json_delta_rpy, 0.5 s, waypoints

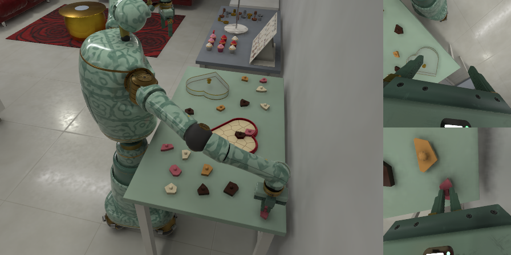R 376 -703 904, -1 0 -100, 79 -61 0, 13. L 334 299 1219, 0 0 -100, 0 100 0, 110. Base. Camera -114 -1129 1842, 29 68 -67, 92 -38 1

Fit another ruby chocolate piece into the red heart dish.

{"right": {"position": {"x": 19.8, "y": 100.0, "z": 50.0}, "rotation": {"roll": 0.2, "pitch": 0.2, "yaw": -29.6}, "grip": 0.00}, "left": {"position": {"x": -0.4, "y": 0.3, "z": 0.2}, "rotation": {"roll": -0.1, "pitch": 0.1, "yaw": 0.1}}, "base": {"forward": 0.1, "left": -0.1, "turn_left": 0.0}}
